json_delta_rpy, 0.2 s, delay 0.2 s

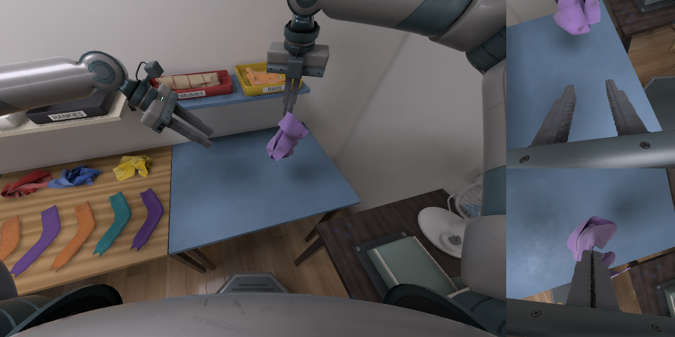R 576 -102 412, 10 -3 -99, -23 -97 1, 2. L 528 140 353, 6 -66 -75, -100 -9 0, 44. Base. Head 0 52. Camera 131 1 702, 62 0 -79, 0 -100 0

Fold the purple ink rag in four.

{"right": {"position": {"x": 0.2, "y": 0.0, "z": 17.2}, "grip": 0.00}, "left": {"position": {"x": 0.5, "y": 0.1, "z": 17.5}}}
